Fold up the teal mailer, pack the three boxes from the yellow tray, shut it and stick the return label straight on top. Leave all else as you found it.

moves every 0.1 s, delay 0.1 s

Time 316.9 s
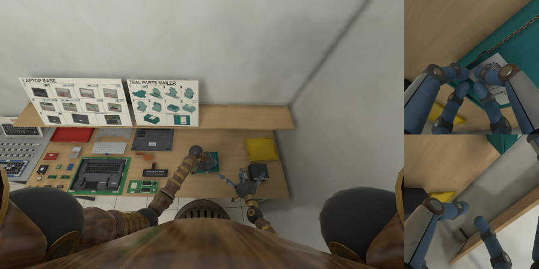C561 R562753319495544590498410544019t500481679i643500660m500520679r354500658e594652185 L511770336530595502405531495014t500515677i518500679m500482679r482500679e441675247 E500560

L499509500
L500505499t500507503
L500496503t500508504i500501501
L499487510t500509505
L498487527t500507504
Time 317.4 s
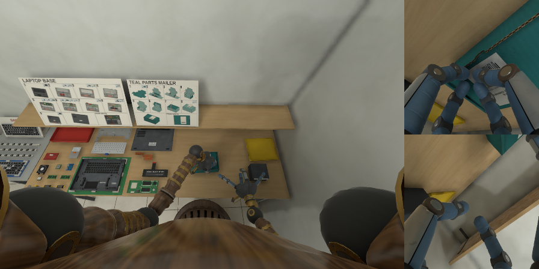C561 R562753319495544590498410544019t500481679i643500660m500520679r354500658e594652185 L510768338530595502405530495018t500519679i518500679m500482679r482500679e441675248 E500560

L498492542t500501500
L497496545t500498499
L497499540t500497498
L497504523
L498508506
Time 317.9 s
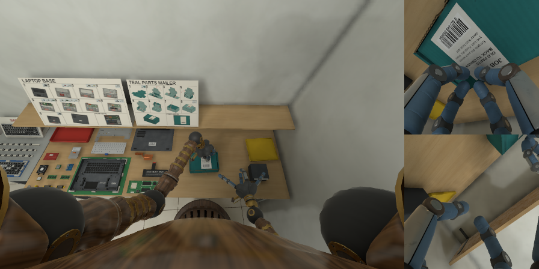C561 R562753318495544590498410544019t500481679i643500660m500520679r354500658e594652184 L509768358531595501405531495017t500519679i518500679m500482679r482500679e446673265 E500560

L499511497
L500511497
L500509497t500503502
Lt500506504
hold
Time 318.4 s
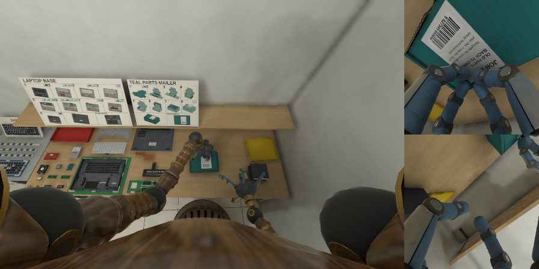C561 R563753319495544590498410544019t500481679i643500660m500520679r354500658e595652186 L509770360530595502405531495012t500513676i518499679m500482679r482499679e447673268 E500560

Lt500508505
Lt500509506i501501500
Lt500511506
Rt500497500m500502500 L501505497t500515506i504501500m500497500r497501501
R500498500t500492500m500508500 L501493498t500523506i510500500m500491500r490501500
R501497500t500487500m500513500 L499480497t500528505i514500500m500486500r486500500
R501496499t500484500m500517500 L490475494500500500500t500530502i517500500m500483500r483500500
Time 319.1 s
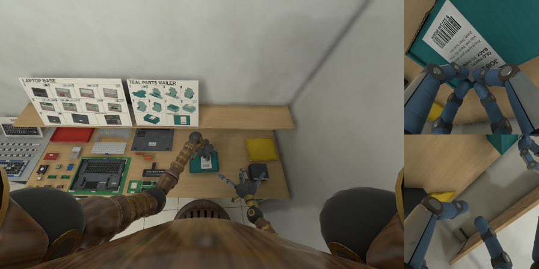C561 R563753319495544590498410544028t500476679i643500660m500523679r354500658e594651184 L509767359530595502405530495031t500528681i523500679m500477679r477500679e446673265 E500560

R500495499t500487500m500514500 L480477489500500501500t500513498i514500500m500485500r486500500
R500495498 L465480482501500502500t500501497
R501495499 L452482477502500503500t500493498
R502494500 L441485473502500504500
R502494500 L435487470501500505500
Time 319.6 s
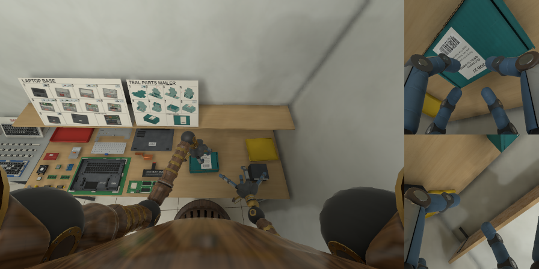C561 R564750319495544590498410544059t500460679i643500660m500539679r354500658e594650183 L488755349526596505404526496061t500541679i539500679m500460679r461500679e439675247 E500560

R501496499 L432489469501500505500
R501496499 L433491469502500505500e485497457
R501496499 L438494471501500505500
R501497499 L448496475501500505500
L469498486
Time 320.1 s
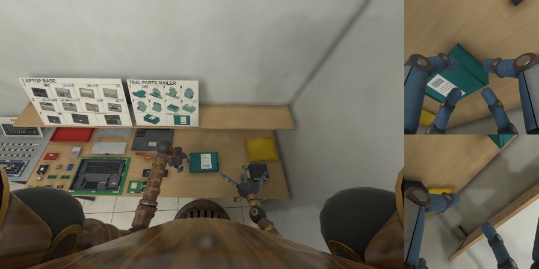C561 R565748319495544590498410544059t500460679i643500660m500539679r354500658e595649182 L455751334518598508402518497060t500540679i539500679m500460679r461500679e433674225 E500560

L489500495
hold
hold
hold
hold
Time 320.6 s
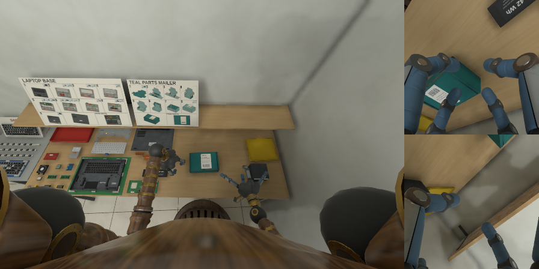C561 R565748319495544590498410544059t500460679i643500660m500539679r354500658e594649181 L452751333517598508402517497060t500540679i539500679m500460679r461500679e432674224 E500560

hold
hold
hold
hold
hold
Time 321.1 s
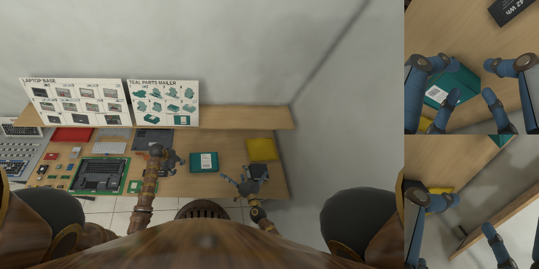C561 R565748319495544590498410544059t500460679i643500660m500539679r354500658e595649182 L452751333517598508402517497060t500540679i539500679m500460679r461500679e433674224 E500560

hold
hold
hold
hold
hold
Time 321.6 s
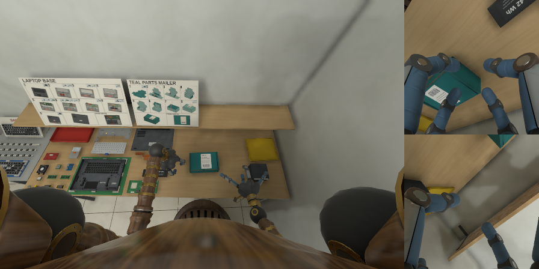C561 R565748319495544590498410544059t500460679i643500660m500539679r354500658e595649182 L452751333517598508402517497060t500540679i539500679m500460679r461500679e433674224 E500560

done
